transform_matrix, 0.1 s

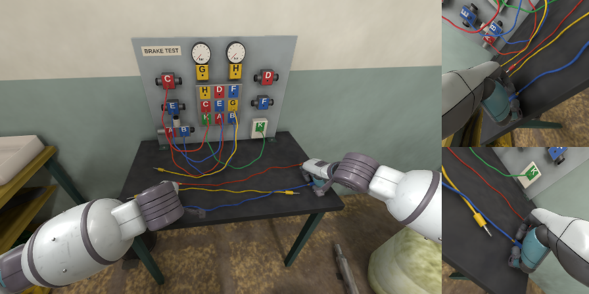R 703 -387 1, 11 -26 -96, 97 22 6, 10, tips 24 37 133, 26 80 135, 8 54 93. L 614 171 1, 3 28 -96, -99 -10 -5, 9, tips 24 -37 133, 26 -79 135, 9 -54 93. Base. Head -3 38. Camera 254 -4 556, 79 -3 -62, -4 -100 0
right matrix: -0.191 0.975 0.115 0.703 0.943 0.215 -0.256 -0.387 -0.274 0.059 -0.960 0.001; gripper: 0.010; thumb: 0.024 0.037 0.133; index: 0.026 0.080 0.135; middle: 0.008 0.054 0.093
left matrix: 0.107 -0.994 0.025 0.614 -0.955 -0.096 0.279 0.171 -0.275 -0.054 -0.960 0.001; gripper: 0.009; thumb: 0.024 -0.037 0.133; index: 0.026 -0.079 0.135; middle: 0.009 -0.054 0.093
base: 0.000 0.000 0.000
head: -0.044 0.665

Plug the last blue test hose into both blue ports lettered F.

right matrix: -0.191 0.975 0.113 0.703 0.942 0.214 -0.257 -0.387 -0.274 0.057 -0.960 -0.002; gripper: 0.004; thumb: 0.024 0.041 0.133; index: 0.026 0.075 0.135
left matrix: 0.106 -0.994 0.023 0.614 -0.955 -0.095 0.280 0.172 -0.277 -0.052 -0.960 -0.001; gripper: 0.004; thumb: 0.024 -0.041 0.134; index: 0.027 -0.075 0.136
